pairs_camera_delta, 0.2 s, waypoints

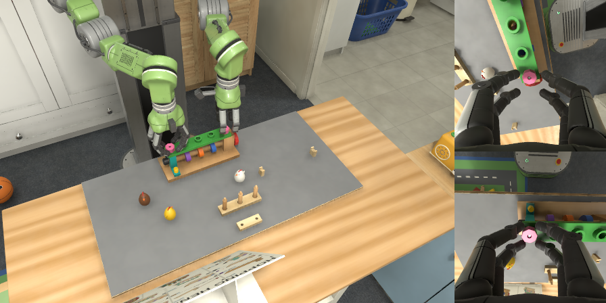R -164 -16 1019, -2 66 75, 88 -35 33, 17, tips 18 -16 146, 18 16 147, -18 16 146, -18 -16 146. L -2 -85 1064, -2 66 75, -16 -74 65, 34, tips 19 25 146, 18 -25 147, -18 -25 146, -18 25 146. Base. Camera 869, 2 -66 -75

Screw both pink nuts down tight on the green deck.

R: position x=+0 y=+0 z=+0 grip=-1 thumb thumb_x=+0 thumb_y=+0 thumb_z=+0 index index_x=+0 index_y=+0 index_z=+0 middle middle_x=+0 middle_y=+1 middle_z=+0 ring ring_x=+0 ring_y=+1 ring_z=+0 | L: position x=+5 y=-3 z=+4 rotation rx=+0.3 ry=-8.6 rz=-9.7 grip=+1 thumb thumb_x=+0 thumb_y=+0 thumb_z=+0 index index_x=+0 index_y=+0 index_z=+0 middle middle_x=+0 middle_y=+0 middle_z=+0 ring ring_x=+0 ring_y=+0 ring_z=+0 | base forward=+0 left=+0 turn_left=+0.0
